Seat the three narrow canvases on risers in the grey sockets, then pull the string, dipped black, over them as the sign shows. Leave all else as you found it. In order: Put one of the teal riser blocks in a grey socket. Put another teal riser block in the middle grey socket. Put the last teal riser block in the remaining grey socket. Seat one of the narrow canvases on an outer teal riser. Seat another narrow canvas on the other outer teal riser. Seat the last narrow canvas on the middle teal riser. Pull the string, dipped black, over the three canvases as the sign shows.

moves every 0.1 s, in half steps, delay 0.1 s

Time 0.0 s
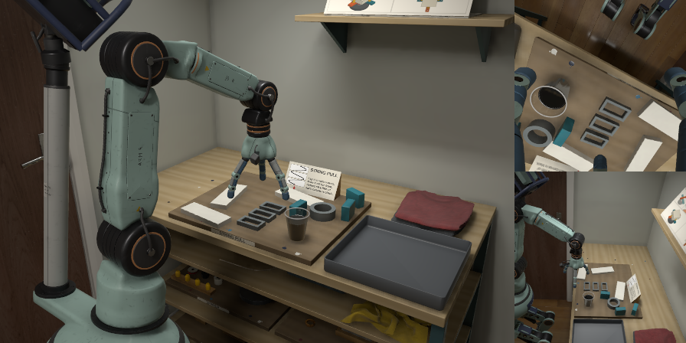C523 R499630529500600500418500558142t500418647i571541647m429541647e441536473

hold
B501498500
B504493501
B508485501
B511478502
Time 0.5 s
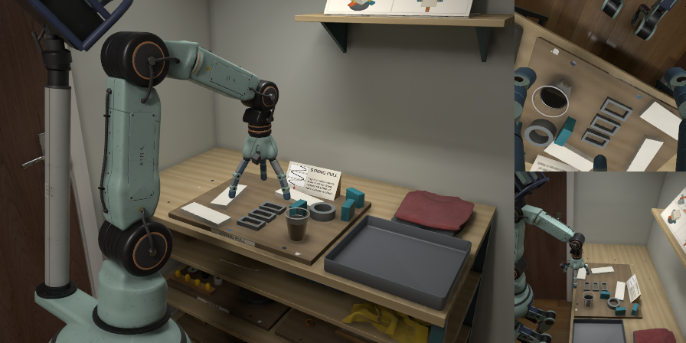C523 R502629529500600500418500558142t500418647i571541647m429541647e445536472

B514473502
B516470503
B517467503
B517467503
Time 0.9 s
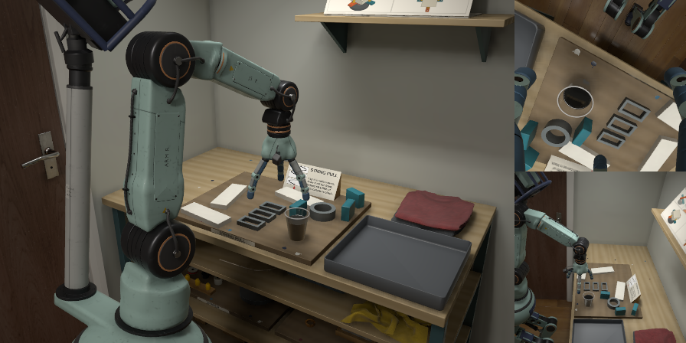C523 R514630528500600500418500557142t500418647i571541647m429541647e455536471

B517468502
B515471502
B512476502
B509482502
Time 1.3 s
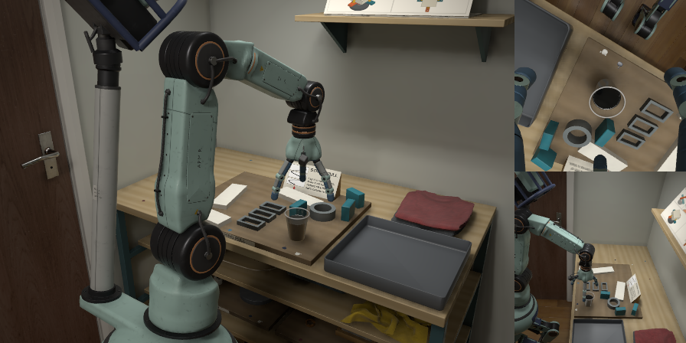C523 R530630527500600500417500556142t500418647i571541647m429541647e473536469

B506489501
hold
hold
hold
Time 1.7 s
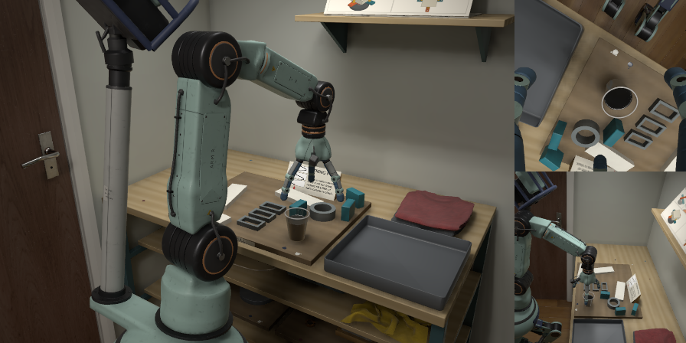C523 R533630526500600500417500556142t500418647i571541647m429541647e476536468

hold
hold
hold
R500492500e500492500
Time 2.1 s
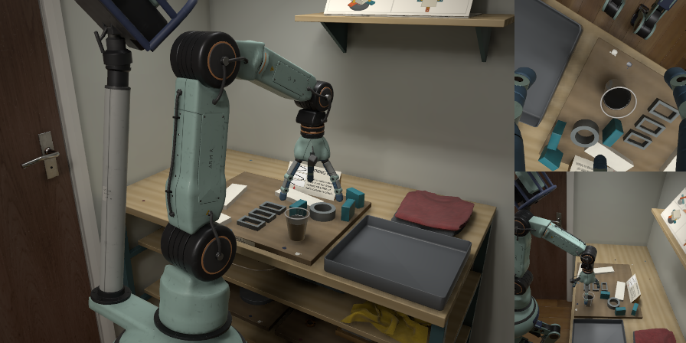C523 R533630526500600500417500556142t500418647i571541647m429541647e476536468

R500478500e498480499
R500466500e500466497
R500458500e500460497
R500448500e498458496
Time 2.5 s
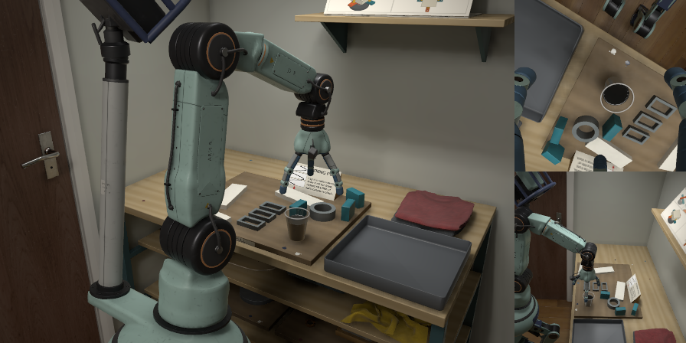C523 R533622526500600500417500556142t500418647i571541647m429541647e476530468

R502448501e500460497
R502456501e500460500
R500460500e500460500
R499458502e498458499
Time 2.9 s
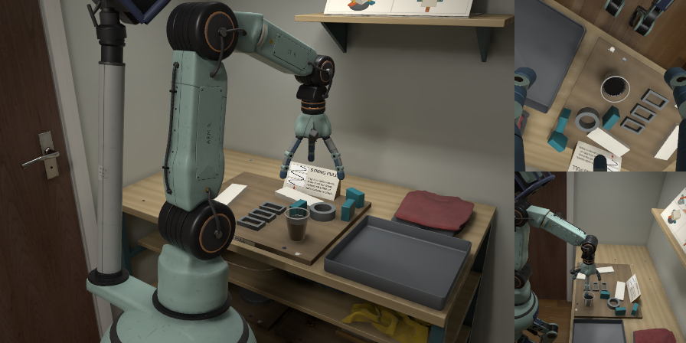C523 R533612526500600500417500556142t500418647i571541647m429541647e476521468

R499458502e500458500
R502458501e500458500
R502460501e500458500
R500460500e500458500
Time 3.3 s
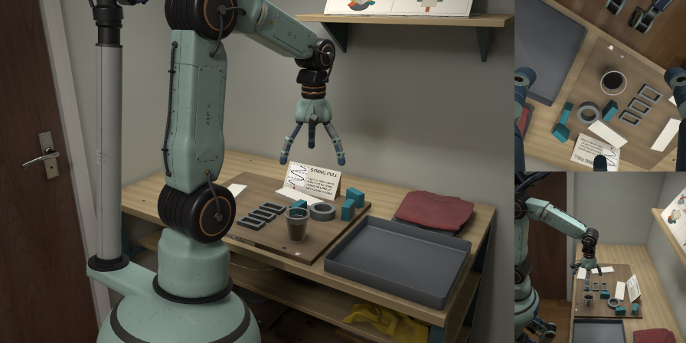C523 R533603527500600500417500556142t500418647i571541647m429541647e476512468

R500458500e500456500
R502460501e500456500
R500462500e502454501
R500470500e503452502
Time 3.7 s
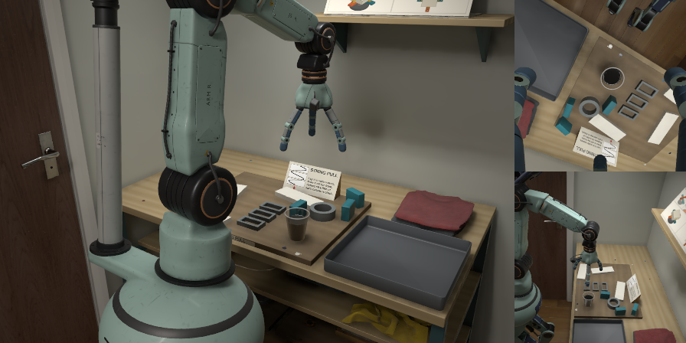C523 R533594527500600500417500556142t500418647i571541647m429541647e476503468

R500484500e505460504
R498496499
hold
R498500496
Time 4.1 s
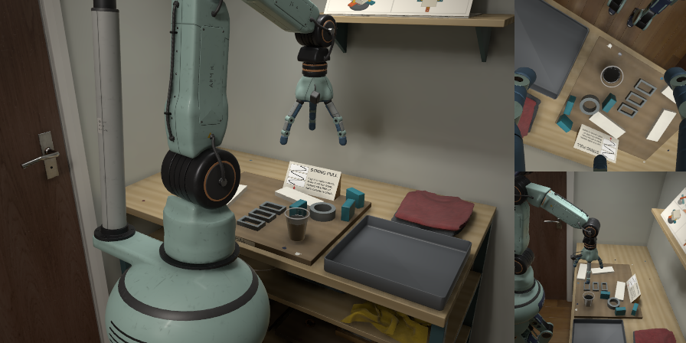C523 R533592527500600499417500556142t500418647i571541647m429541647e477497468

hold
hold
R514522521500498500500t500507500i494497500m506497500
R527548538t500512500i490494500m510494500
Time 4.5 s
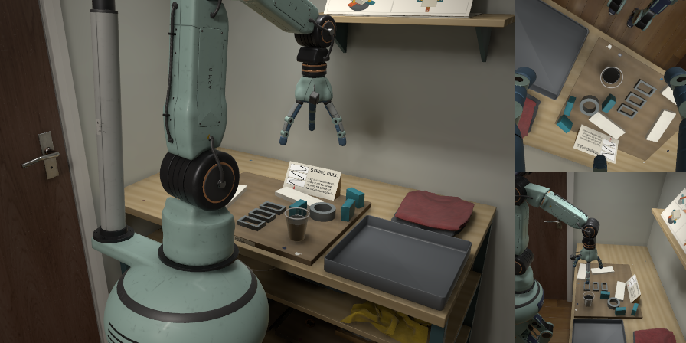C523 R533593527500600500417500556142t500418647i571541647m429541647e477498468

R537568553500496500500t500511500i490494500m510494500
R544576561500494500500t500509499i491495499m509495499
R546578562501494498500t500506500i491495500m509495500
R546580562501496498500t500505500i490495500m510495500
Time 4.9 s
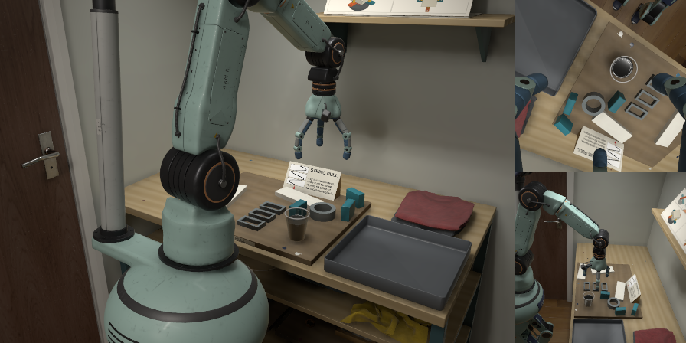C523 R542608538499600499415500553119t500432647i558534647m442534647e489501481

R544578561501496498500t500505500i490494500m510494500
R546580562503494500500t500507500i490494500m510494500
R545580564503494500500t500508500i490494500m510494500
R546578562501496498500t500508500i490494500m510494500
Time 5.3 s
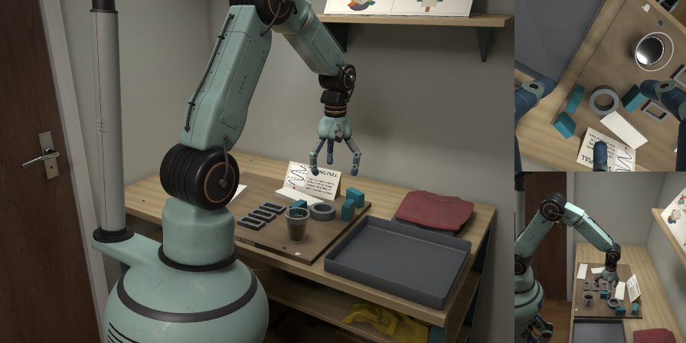C523 R552627553499600499413500550093t500440647i545526647m455526647e506514501

R546578562502496497500t500508500i490494500m510494500
R544578561501494498500t500508500i490494500m510494500
R539570555t500509500i491495500m509495500
R532556544503496500500t500510500i495497500m505497500
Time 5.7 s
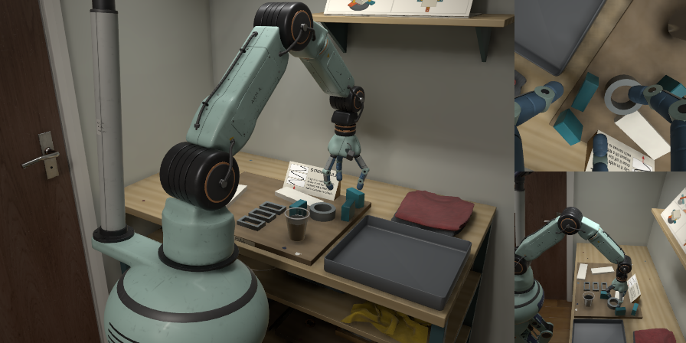C523 R562644566499600499412500547070t500450647i534520647m466520647e516529514

R519532524t500512500i496498500m504498500
Rt500512500
R500498500t500502500i494496499m506496499
Rt500504500i499499500m501499500
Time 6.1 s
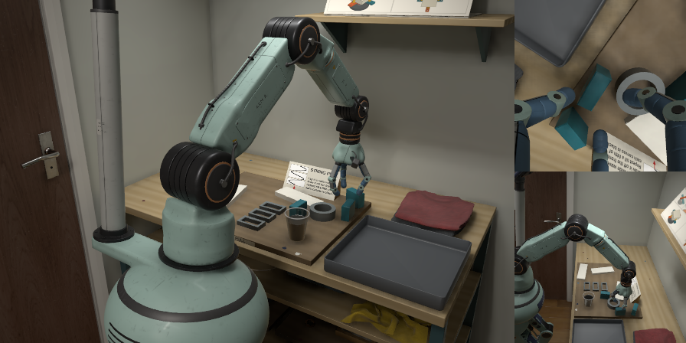C523 R564648569499600500411500546055t500463647i530517647m470517647e518533517

R499504502
R502524504i502501500m498501500
R502548504t500506500i495497500m506497500
R503558502t500513500i489494500m511494500
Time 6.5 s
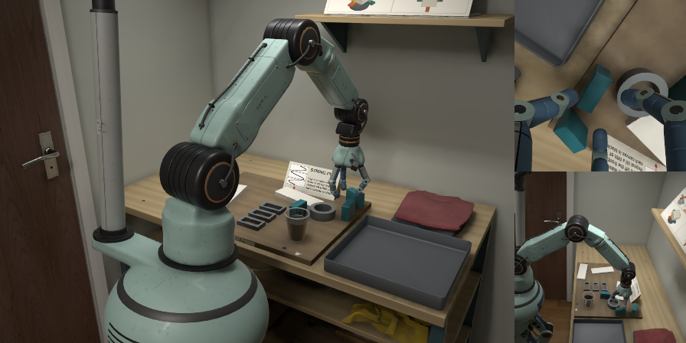C523 R564652569500600500411500546053t500465647i530517647m470517647e519534518

R502550501
R500530500t500503499i497499499m503499499
Rt500505498i494496497m506496497
Ri495496497m506496497
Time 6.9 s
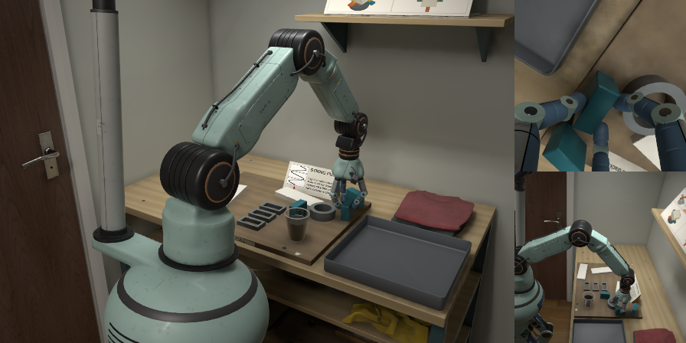C523 R565660569499600500411500546034t500473647i521513646m479513646e521540521

R500500500t500506498
R500494500t500506498
R500464500m502496499
R494432501500506500500
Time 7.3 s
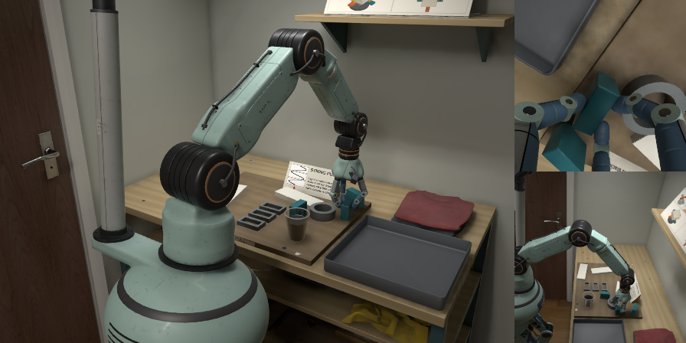C523 R564657570500600500411500546029t500474646i518512645m483512645e521538520

R470428507500528500500
R439444514500552500500
R420468523500568500500
R412488524499576502500
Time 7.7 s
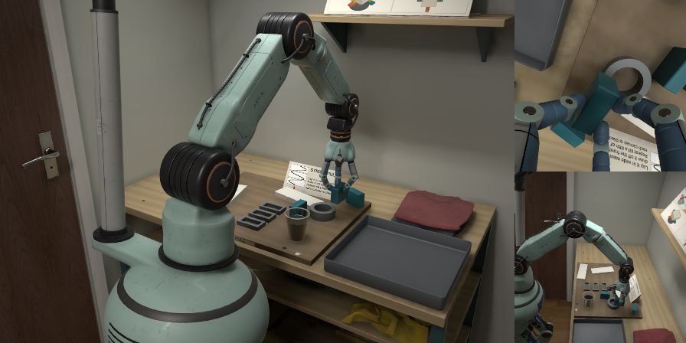C523 R553645572500600501431500573029t500474646i518512645m483511645e512529517

R412500524499578502500i498496499m501496499
R409500524500580500500
R410500523500578500500
R410498523500580503500
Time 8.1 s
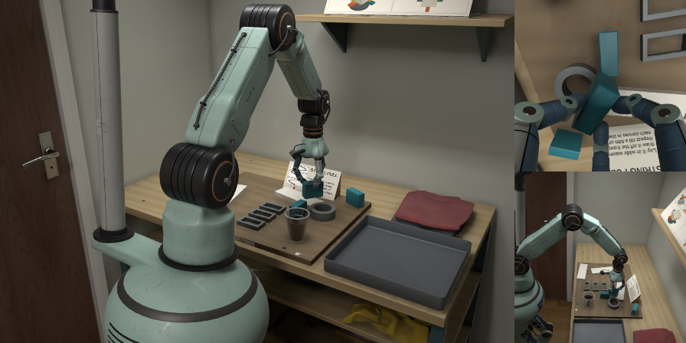C523 R534645578501600500483500598029t500474646i517512645m483511645e503526519

R410500523500580503500i499495499
R410502523500580503500
R416512522502574501500
R427524517500564500500
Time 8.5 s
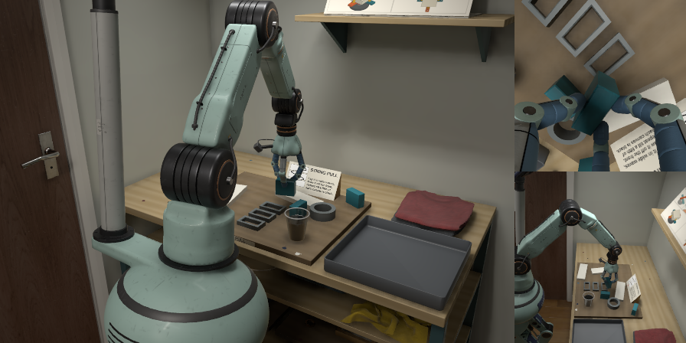C523 R515646582500600500539500592029t500474646i518511645m483511645e495524522

R456542512499540502500
R485552506500516503500
R499536502502504501500
R501512498
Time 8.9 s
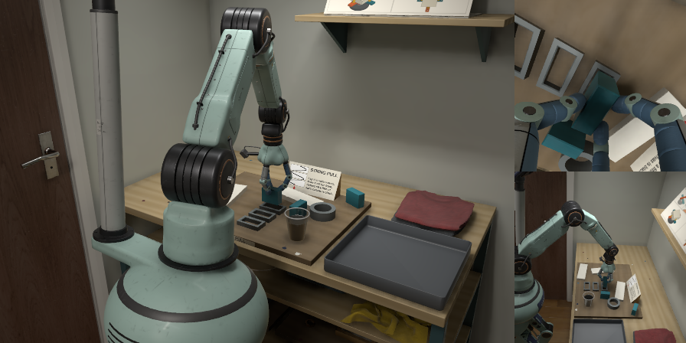C523 R509655584500600500556500583029t500474646i518511645m483511645e493529527

hold
hold
R504500498506500512500i500496499m500495499
R508500496513500522500
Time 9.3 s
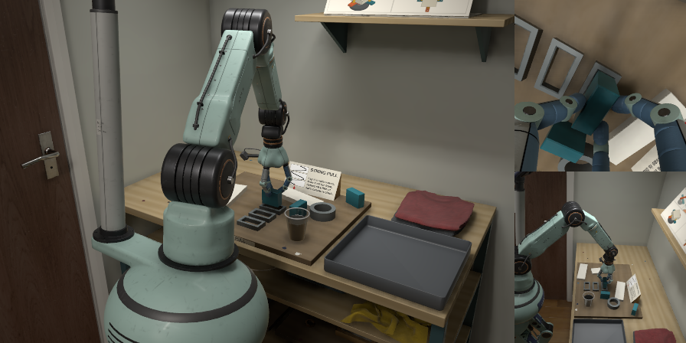C523 R509655584497600502555500583029t500474646i518511645m483511645e494529526

R508504496512500517500
R507510498
R506510495
R509506494498500499500
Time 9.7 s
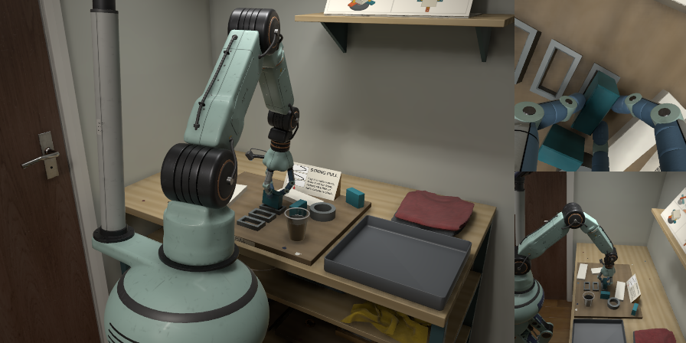C523 R510657583489599507555500583029t500474647i518511645m482511645e498529525

R502504497493500490500
R492508504487500480500t500505499i500497500m500497500
R490514507489500484500t500502499i500499500m500499500
R492518507494500491500t500499500i501501500m499501500
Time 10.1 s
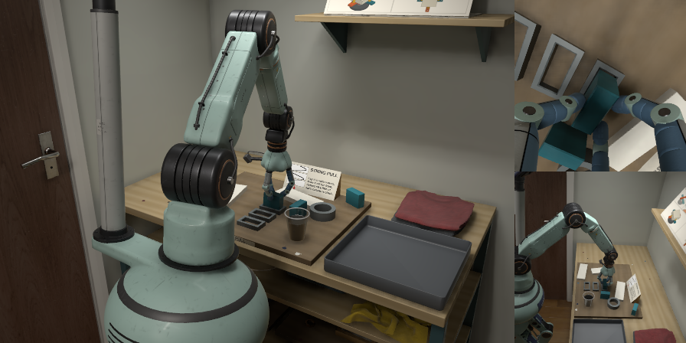C523 R510659583499600501555500583029t500473647i518511645m482511645e495531528

R498512503t500497500i503502500m497502500
Rt500495500i505503500m495502500
Rt500494500i508504501m491504501
Rt500497500
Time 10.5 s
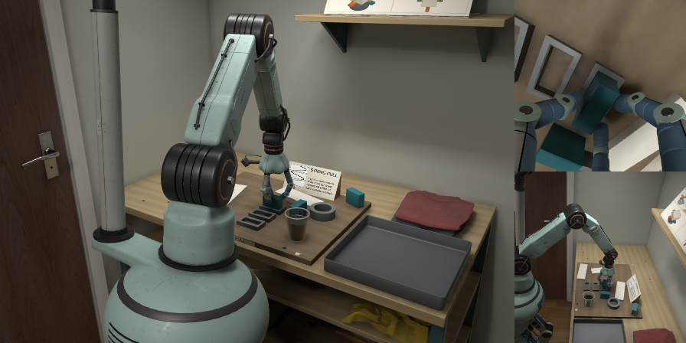C523 R510660584500600500555500583037t500469647i521513645m479513645e494532529

Ri505502501
R503486500500502500500t500498500i506503501m495503501
R512460501
R535450504500506500500m497502500
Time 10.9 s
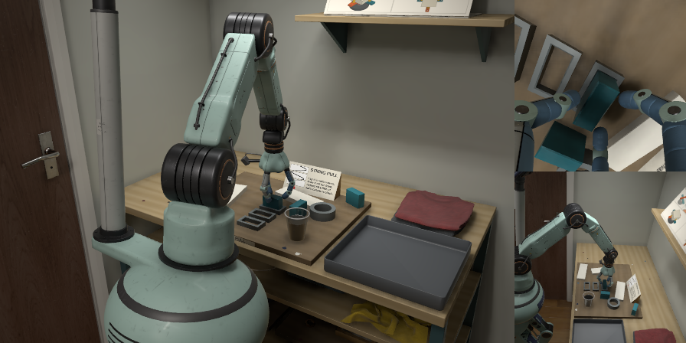C523 R511657584500600500556500583051t500466647i529517647m472517647e494530527

R570464507500514500500
R596484512499518502500
R608492513499520502500
R609492512500520500500
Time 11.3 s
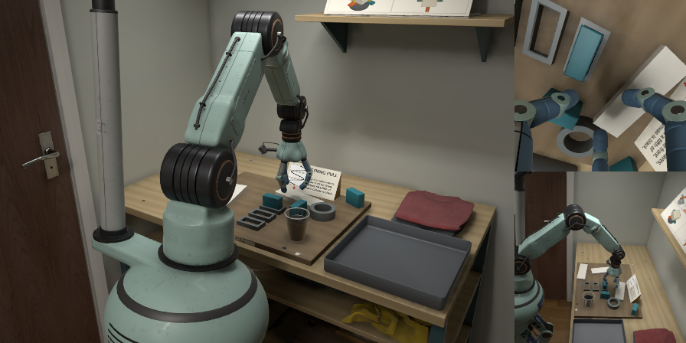C523 R529651586499600500566501575053t500465647i530518647m470518646e502532526

R606492512501520498500
R608492513501520498500
R606492512500520500500
R606492512500520500500
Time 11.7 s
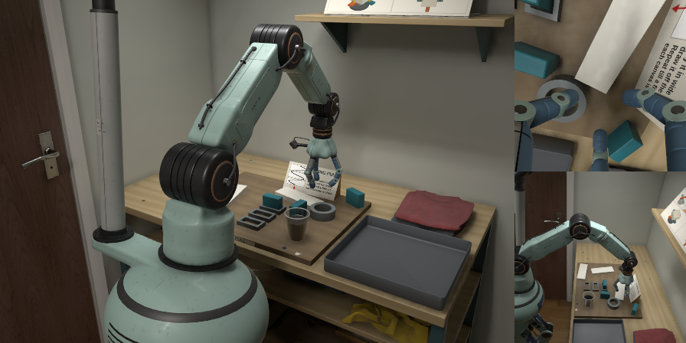C523 R552649589499600500576501565053t500465647i530518647m470518646e513540527

R606492512500520497500
R599492512500518497500
R586494509501516498500
R562496507501512498500
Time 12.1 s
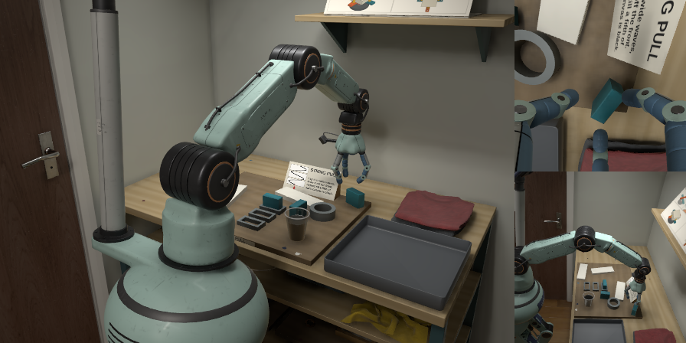C523 R574648591499600500585501553054t500465647i530518647m470518646e523553528

R528498503
hold
hold
R500500500
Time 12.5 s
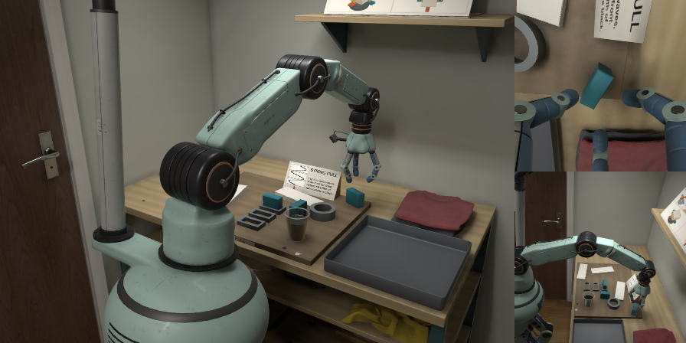C523 R577647591500600500586500551054t500465647i530518647m470518646e525556528

R502508501
R500526503
R500540503
R500542503
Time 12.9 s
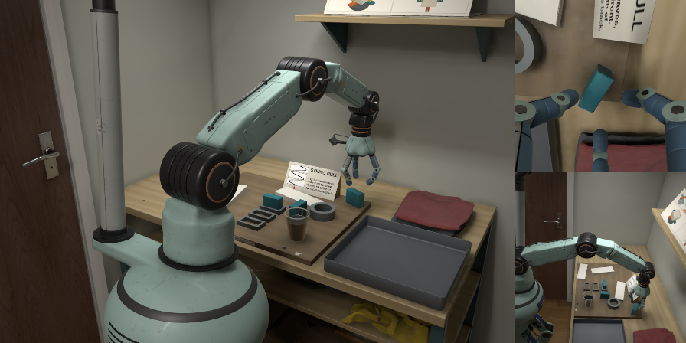C523 R577651592500600500586500551054t500465647i530518647m470518646e525557529

R502540501t500511500i491494500m509495500
R502538501t500513500i490494500m510494500
R500530500t500512500i489494500m510494500
R500514500t500503499i496498499m503498499
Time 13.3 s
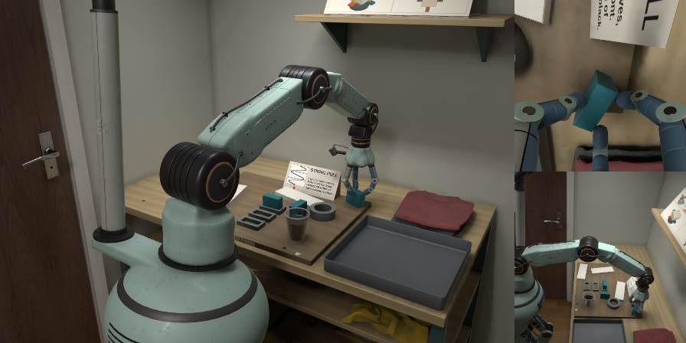C523 R578660592500600500586500551035t500475647i522513647m478513647e527563530

Rt500505497i495496497m505496497
Rt500506497
Rt500508497i495495498m505495498
R496486499i495496499m505496499
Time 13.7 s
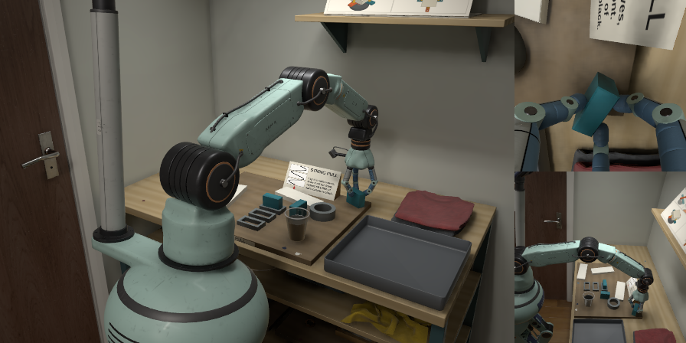C523 R578661592500600500586500551031t500475646i519512645m481512645e527563530

R490458497500498500500
R469446492500494500500t500507498i496496498
R436460482500490500500
R412474477500486500500
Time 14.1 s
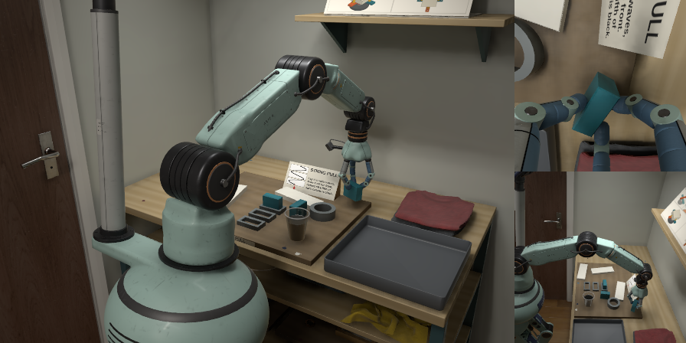C523 R573653590500600500584500554029t500475647i517512646m482513646e524556529

R405480473499484502500
R404482475499484502500
R402482474499484502500
R402484474499484502500
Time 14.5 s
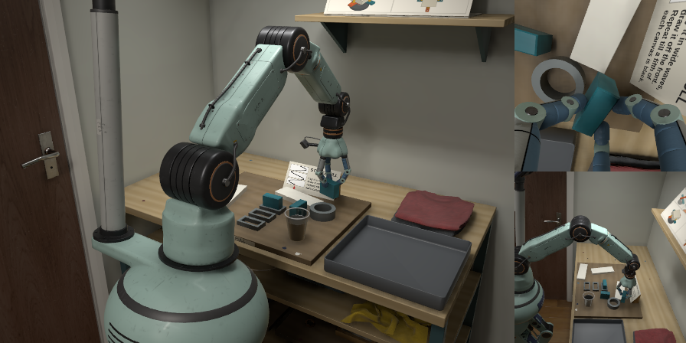C523 R550648584500600500576500565028t500475647i517512645m483512646e511535524

R402484474499484502500
R405484473500484500500
R406482475500484500500
R402482474499484502500
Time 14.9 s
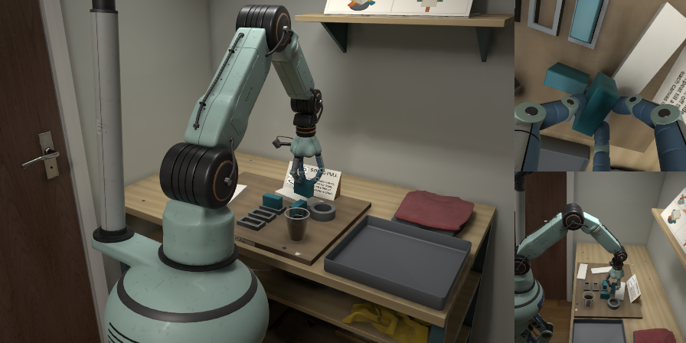C523 R529645579501600501568499574028t500475647i517512645m483512646e500524519

R405484473499484502500
R405486473499484502500
R410492477499484502500
R423510479499486502500
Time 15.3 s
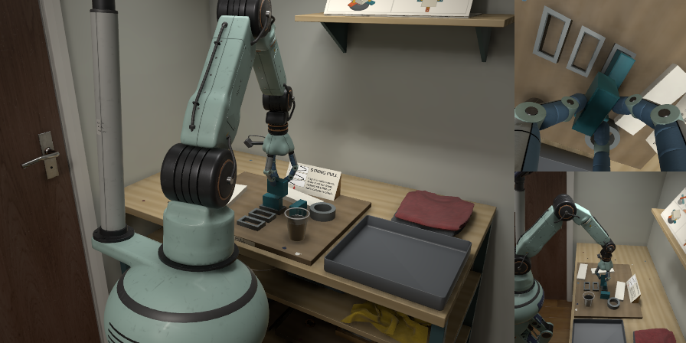C523 R510642574501600500560499580028t500475647i517512645m483512646e493518515

R452536487499492502500
R478556493i498496499m502495498
R494560498
R499548502
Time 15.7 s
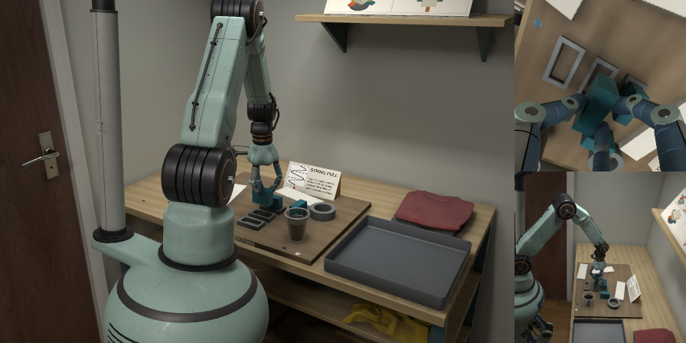C523 R501650571500600500555500583028t500475647i517512645m483512645e489519517

R500522500
R500506500
hold
hold
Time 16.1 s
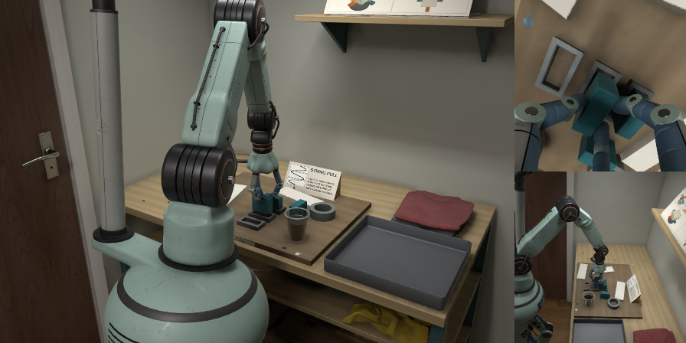C523 R501655571500600500555500583028t500475647i517512645m483512645e490522521

R499502502493500490500
R497506500487502480500
R496510502490502483500
R498512503496502492500
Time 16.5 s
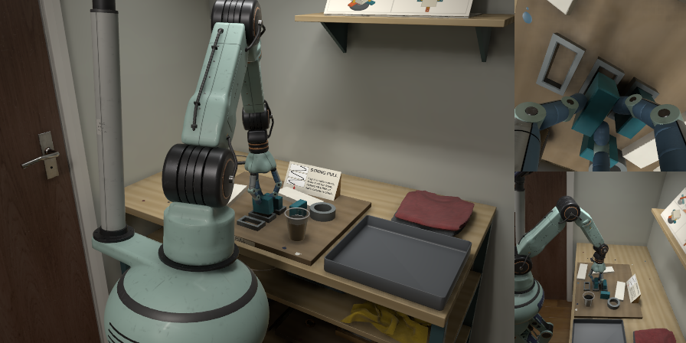C523 R501656571510599494556500583028t500475647i517512645m483512645e487524524

R494508505t500508497i499495499
R491506506
R496508502507500510500
R506510495513500520500t500506498i499497499m501496499
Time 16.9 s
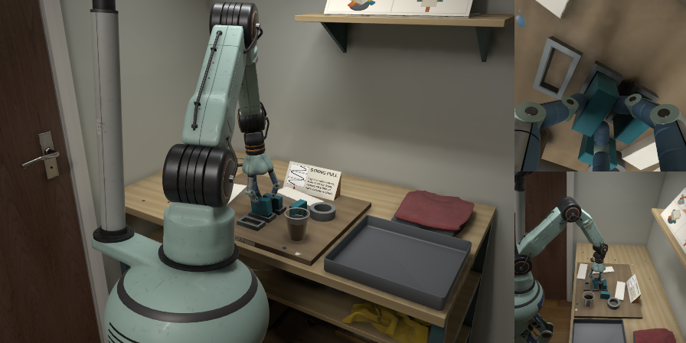C523 R500658572508600495556500583028t500475647i517512646m483512645e487525525

R512514494511500516500t500502500i500499500m500499500
R508516496507500508500t500499500i501501500m499501500
R504512498t500497500i503502500m497502500
Rt500495499i505503500m495502500
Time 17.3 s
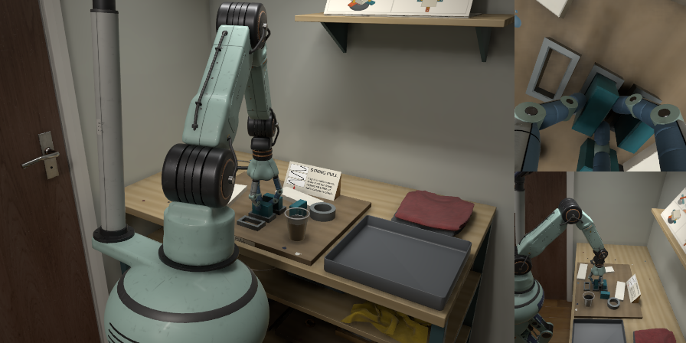C523 R501661571500600500557500582030t500474647i518513646m483513645e491525524

Rt500493499i508503500m491503501
Rt500495500i507502501
Rt500498500
Ri503501501
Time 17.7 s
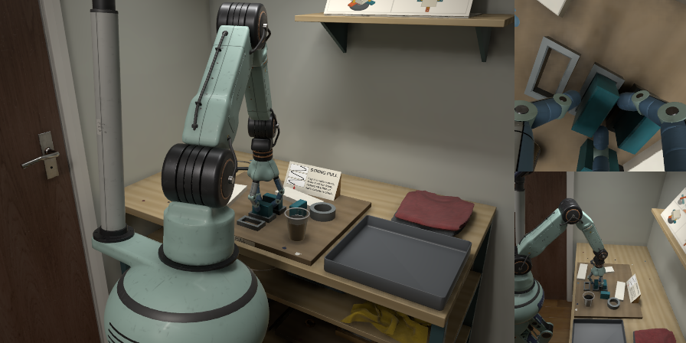C523 R501661571500600500557500582046t500467647i526515646m474516646e491526524

Rt500501500m498500501
hold
Ri501500500
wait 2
R507478500500486500500t500497500i503502500m497502500
R517458500500470500500
R528462499500450500500
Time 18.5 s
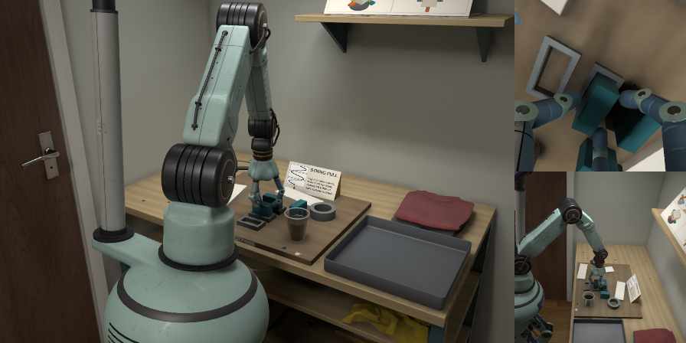C523 R502659571500600500553500585048t500468647i528516647m472516647e491525523

R537478498498432499500
R541486499498422499500
R543486500500420500500
R544486498500420500500
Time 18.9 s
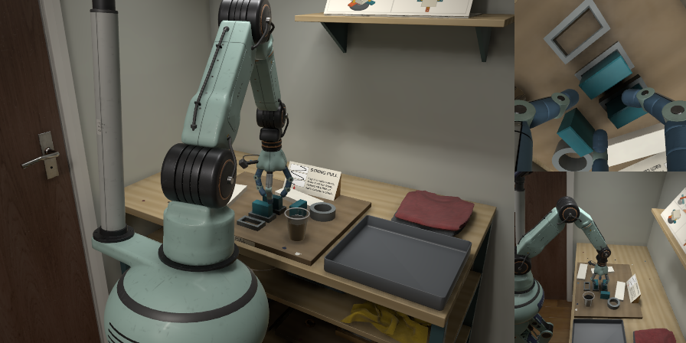C523 R510653571500600500502500600054t500465647i530518647m469518647e494522519

R544484498500420500500
R542486497500422500500
R541486499500422497500
R540486497500426497500
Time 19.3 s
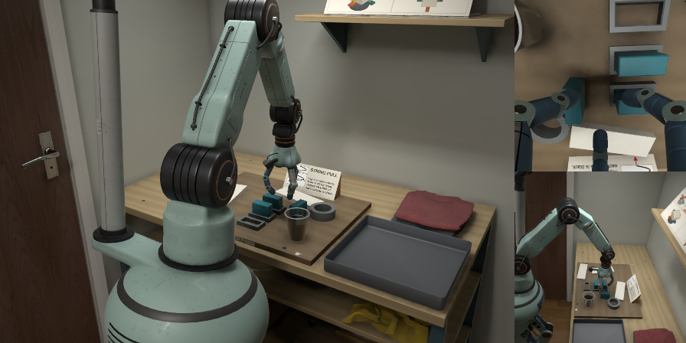C523 R520649570499600500446500584054t500465647i530518647m469518647e498522517

R534488498500434500500
R523492500500460500500
hold
R500500500
